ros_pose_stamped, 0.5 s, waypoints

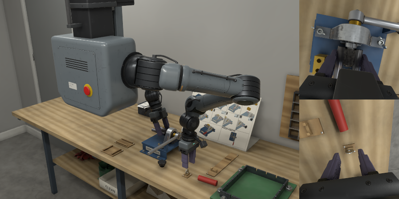R 308 -216 68, 0 1 -100, -100 0 0, 44. L 462 57 90, 0 -37 -93, -100 0 0, 59. Base. Camera -702 -908 818, 70 63 -34, 67 -75 -3
right_pose: {position: {x: 0.3085, y: -0.2163, z: 0.0675}, orientation: {x: -0.707, y: 0.707, z: 0.002, w: 0.002}}
right_gripper: {position: 0.0444}
left_pose: {position: {x: 0.4624, y: 0.0567, z: 0.0895}, orientation: {x: 0.695, y: -0.694, z: 0.136, w: 0.133}}
left_gripper: {position: 0.0591}
base: {forward: 0.0000, left: 0.0000, turn_left: 0.000}

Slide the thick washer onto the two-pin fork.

right_pose: {position: {x: 0.3091, y: -0.2170, z: 0.0213}, orientation: {x: -0.708, y: 0.706, z: 0.001, w: 0.002}}
left_pose: {position: {x: 0.4627, y: 0.0571, z: 0.0924}, orientation: {x: 0.694, y: -0.694, z: 0.138, w: 0.135}}
left_gripper: {position: 0.0474}
base: {forward: -0.0001, left: 0.0000, turn_left: 0.000}
